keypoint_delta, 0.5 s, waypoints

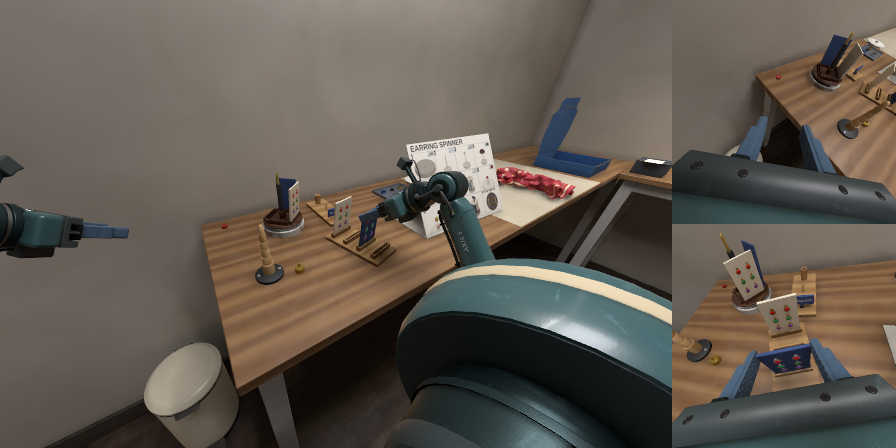R 99 293 554, -60 58 56, 68 0 73, 69. L -438 240 378, 22 57 79, 96 0 -26, 45. Base. Head -45 31. Camera 1280, 0 51 86, 100 0 0

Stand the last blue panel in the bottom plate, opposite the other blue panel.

R500485498508500510496501494 L500499501500503498500502498 B500500500 E501500
